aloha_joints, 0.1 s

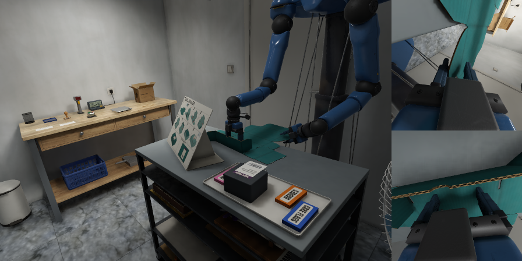R joints -15 15 75 0 -90 9, 509 -101 15, 0 0 -100, 10 -99 0, 90. L joints -6 -26 95 64 -73 -13, 245 6 12, 4 -87 -50, 5 -50 87, 39. Torso joints 830. Base. Camera 1144 865 500, -37 -87 -33, -90 42 -9
[-0.104, -0.448, 1.654, 1.114, -1.269, -0.221, 0.42, -0.259, 0.263, 1.308, 0.001, -1.573, 0.157, 0.95, 0.830, 0.000, 0.000, 0.000]

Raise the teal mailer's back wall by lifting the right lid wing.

[-0.110, -0.438, 1.655, 1.108, -1.273, -0.199, 0.07, -0.255, 0.272, 1.247, 0.004, -1.527, 0.153, 0.95, 0.829, 0.000, 0.000, 0.000]
